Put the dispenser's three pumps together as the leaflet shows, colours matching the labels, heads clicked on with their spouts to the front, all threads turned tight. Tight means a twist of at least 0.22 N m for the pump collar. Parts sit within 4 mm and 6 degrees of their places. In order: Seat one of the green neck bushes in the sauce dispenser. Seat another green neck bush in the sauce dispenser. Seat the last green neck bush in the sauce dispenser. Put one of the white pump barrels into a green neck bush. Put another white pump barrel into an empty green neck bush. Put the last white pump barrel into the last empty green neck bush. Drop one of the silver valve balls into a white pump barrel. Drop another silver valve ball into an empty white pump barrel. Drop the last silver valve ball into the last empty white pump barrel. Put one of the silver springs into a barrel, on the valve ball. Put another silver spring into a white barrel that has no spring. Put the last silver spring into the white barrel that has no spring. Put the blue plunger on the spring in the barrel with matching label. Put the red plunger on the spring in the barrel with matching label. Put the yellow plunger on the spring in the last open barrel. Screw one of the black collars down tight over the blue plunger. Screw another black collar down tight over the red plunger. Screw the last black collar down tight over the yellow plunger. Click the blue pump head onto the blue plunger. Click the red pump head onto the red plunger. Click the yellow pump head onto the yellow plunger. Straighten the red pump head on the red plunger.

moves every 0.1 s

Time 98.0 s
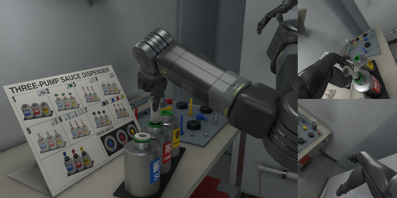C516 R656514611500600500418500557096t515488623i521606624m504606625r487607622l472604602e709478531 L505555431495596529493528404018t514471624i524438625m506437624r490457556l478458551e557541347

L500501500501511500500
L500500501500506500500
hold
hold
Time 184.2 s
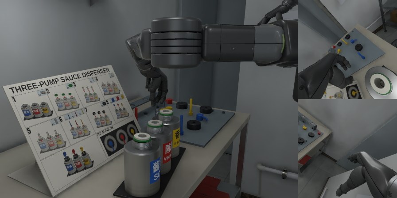C516 R656514611500600500418500557096t515488623i521606624m504606625r487607622l472604602e710478531 L507568483494600503452500413027t515474624i524432626m506432626r490460566l479461560e513511384

L504514565502494503500
L504514564502494503500
L504513565502494504500
L504513565502494504500
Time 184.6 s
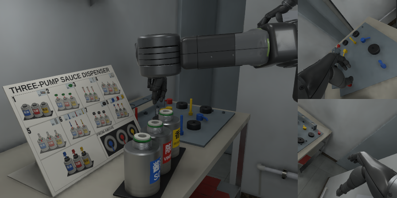C516 R656514612500600500418500557096t515488623i521606624m504606625r487607622l472604602e710478531 L508574509490599504459500409027t515474624i524432626m506432626r490460566l479461560e506519406

L503513564502494503500e497514559
L503514563502494503500
L503516560502494504500
L503519552501495504500
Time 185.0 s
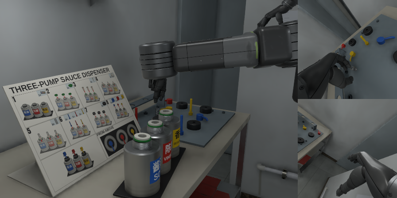C516 R656514612500600500418500557096t515488623i521606624m504606625r487607622l472604602e710478531 L509581534486599505466500406027t515474624i524432626m506432626r490460566l479461560e506525430

L502520538501496503500
L500520521
L499515507
L499507501
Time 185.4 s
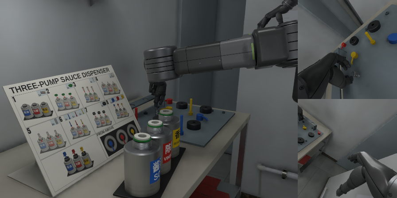C516 R656514612500600500418500557096t515488623i521606624m504606625r487607622l472604602e710478531 L509588543484599505469500405027t515474624i524432626m506432626r490460566l479461560e509530441

L500501499
hold
hold
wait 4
L500498498
